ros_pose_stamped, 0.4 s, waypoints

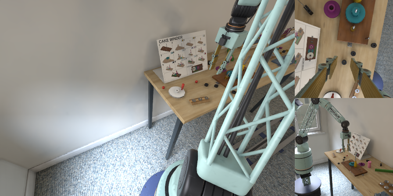R 476 -556 135, 0 -2 -100, -100 1 0, 48. Base. Camera 51 174 608, 61 -31 -73, -46 -89 0
pose: {position: {x: 0.4761, y: -0.5559, z: 0.1353}, orientation: {x: 0.704, y: -0.710, z: 0.006, w: 0.006}}
gripper: {position: 0.0484}
base: {forward: 0.0000, left: 0.0000, turn_left: 0.000}

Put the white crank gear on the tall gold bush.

pose: {position: {x: 0.4966, y: -0.3919, z: 0.1240}, orientation: {x: 0.708, y: -0.706, z: 0.000, w: -0.001}}
base: {forward: 0.0000, left: 0.0001, turn_left: 0.000}
